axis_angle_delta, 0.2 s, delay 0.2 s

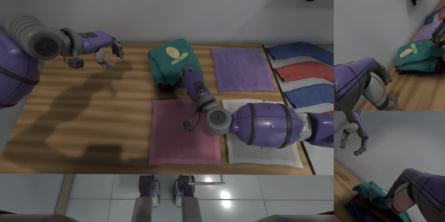R 477 -54 834, 67 26 -69, 65 25 72, 0, tips 14 45 121, 17 56 125, 3 55 124, -13 51 122. L 516 186 893, 14 -9 -99, -83 53 -17, 40, tips 15 -19 125, 21 -74 126, 4 -74 126, -13 -75 122. Base. Head 0 66. Camera 155 0 1262, 41 0 -91, 0 -100 0

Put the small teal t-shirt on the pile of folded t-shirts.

right position: 0.2 0.2 0.8; rotation: -0.03 0.04 -1.00 0.8; thumb: 0.5 2.1 -1.1; index: 0.2 -1.8 -0.8; middle: 0.1 -0.6 -0.3; ring: 0.0 0.1 0.0
left gripper: 4.0; thumb: 0.0 0.0 0.0; index: 0.0 0.0 0.0; middle: 0.0 0.0 0.0; ring: 0.0 0.1 0.0
